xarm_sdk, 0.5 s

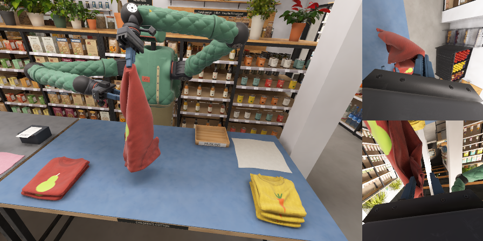R 718 6 413, 16 98 -14, -99 17 0, 37. L 780 74 570, 61 10 -79, 77 -31 56, 3. Base. Camera 1426 316 711, -87 -5 -49, -9 100 5
right.set_servo_cartesian([718.2, 5.9, 412.6, -179.2, 82.0, -98.7])
right.set_gripper_position(283)
left.set_servo_cartesian([779.7, 74.1, 569.7, 144.6, -15.1, 78.9])
left.set_gripper_position(22)
base.move(0.0, 0.0, 0.0)

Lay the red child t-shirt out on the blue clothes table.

right.set_servo_cartesian([722.8, 33.6, 406.8, -179.0, 82.0, -98.5])
left.set_servo_cartesian([779.6, 74.5, 570.2, 144.6, -15.1, 78.9])
left.set_gripper_position(0)
base.move(0.0, 0.1, 0.0)
